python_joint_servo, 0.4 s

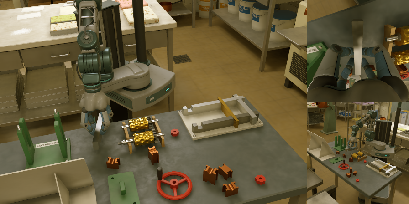R joints 107 -65 -8 137 1 41 -41, 223 -356 66, 12 -12 -98, 99 -3 13, 27, tips 0 -23 156, 22 0 157, 0 23 157, -23 0 157. Torso joints 578. Base. Camera 1043 -877 817, -58 59 -56, 73 68 -5
arm.servo_j([1.868, -1.128, -0.146, 2.391, 0.013, 0.721, -0.712])
arm.gripper.move(0.027)
arm.move_thumb(0.000, -0.023, 0.156)
arm.move_index(0.022, 0.000, 0.157)
arm.move_middle(0.000, 0.023, 0.157)
arm.move_ring(-0.023, 0.000, 0.157)
torso.move(0.578)
base.move(0.000, 0.000, 0.000)

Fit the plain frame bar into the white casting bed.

arm.servo_j([1.866, -1.127, -0.158, 2.381, 0.012, 0.744, -0.711])
arm.gripper.move(0.012)
arm.move_thumb(0.000, 0.002, 0.142)
arm.move_index(-0.015, 0.000, 0.132)
arm.move_middle(0.000, -0.013, 0.133)
arm.move_ring(0.015, 0.000, 0.132)
